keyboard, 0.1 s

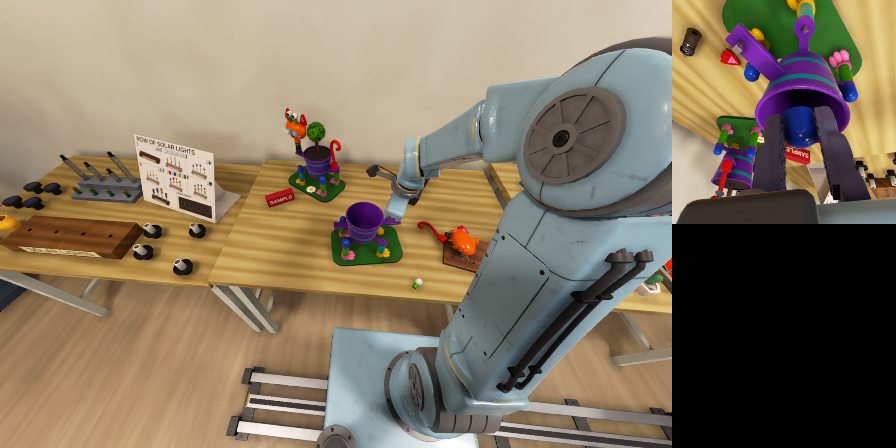R 158 460 432, -11 98 19, -39 13 -91, 22. Base. Camera 694, 0 78 63, 100 0 0

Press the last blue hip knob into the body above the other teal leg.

> d1 f9 s1 e4 j1 x10
